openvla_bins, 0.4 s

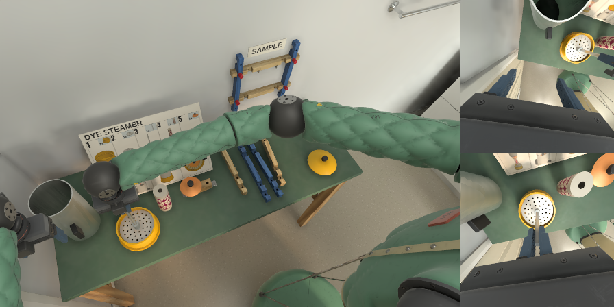R -321 170 854, -7 52 85, 91 -31 26, 9. L -463 228 695, -6 52 85, 91 -32 26, 82. Base. Camera 1051, 6 -52 -85

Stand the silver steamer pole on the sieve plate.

128 129 130 128 128 128 0 128 128 128 128 128 128 190 128 128 128
